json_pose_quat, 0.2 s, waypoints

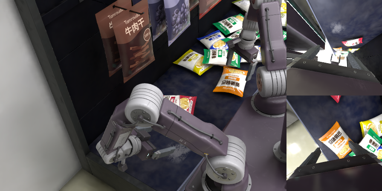R 300 -447 120, 18 3 -98, 92 -35 16, 110. L 360 98 186, -13 -81 -58, 94 -29 18, 110. Camera -233 818 1255, 49 -56 -67, -82 -55 -14
{"right": {"position": [0.300, -0.447, 0.120], "rotation": [0.039, 0.818, 0.568, 0.082], "gripper": 0.110}, "left": {"position": [0.360, 0.098, 0.186], "rotation": [0.335, 0.736, 0.495, -0.316], "gripper": 0.110}}

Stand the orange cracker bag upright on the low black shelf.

{"right": {"position": [0.305, -0.451, 0.117], "rotation": [0.069, 0.780, 0.620, 0.037]}, "left": {"rotation": [0.336, 0.736, 0.495, -0.316]}}
